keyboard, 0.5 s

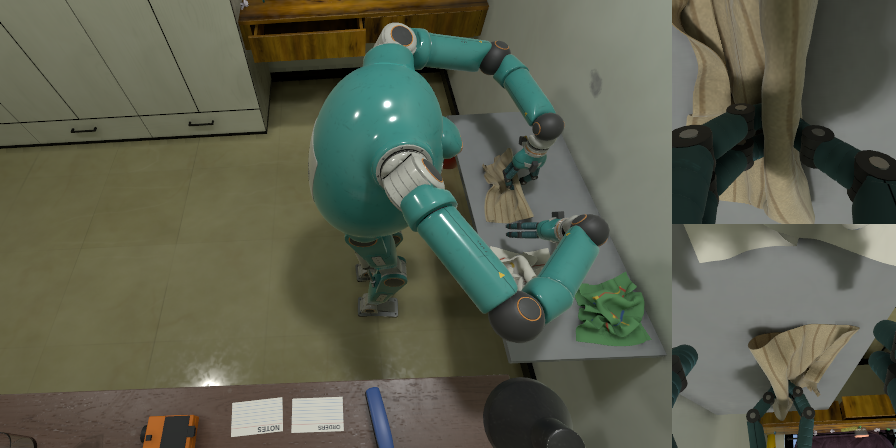R 511 929 546, -2 85 53, -100 -1 -2, 119, tips 0 -69 145, 12 67 147, -12 67 146. L 519 968 737, -2 100 -2, 100 2 -2, 0, tips 0 7 144, 12 -8 146, -12 -10 146. Base. Camera 1840, -4 85 53, 100 5 0

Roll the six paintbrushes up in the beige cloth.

R> x1 L> r3 z40 thumb 0 26 4 index 0 -23 3 middle 0 -21 3
